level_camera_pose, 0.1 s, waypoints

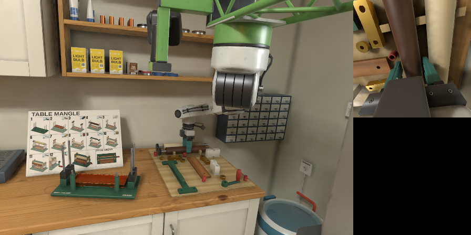R 88 479 1228, 0 100 0, -30 0 95, 52. Base. Camera 1423, 1 23 97, 100 -6 0
R522620557500600500470500595052 B500500500

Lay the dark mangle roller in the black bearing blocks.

R522621557500600500470500595052
